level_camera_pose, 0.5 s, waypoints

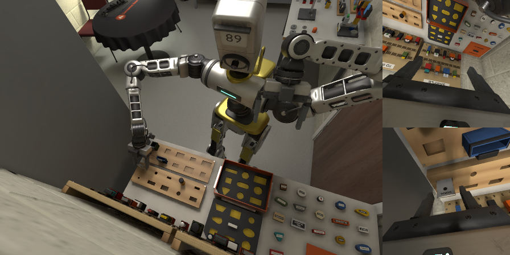R -384 893 361, -18 87 -46, 93 0 -37, 62. L 192 502 318, -15 85 -51, 96 0 -29, 110. Base. Camera 969, -11 84 53, 99 13 0
R404723340482587454593500463062 L548626329485585449596500471110 B500500500

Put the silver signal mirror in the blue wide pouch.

R404725341482587454593500463037
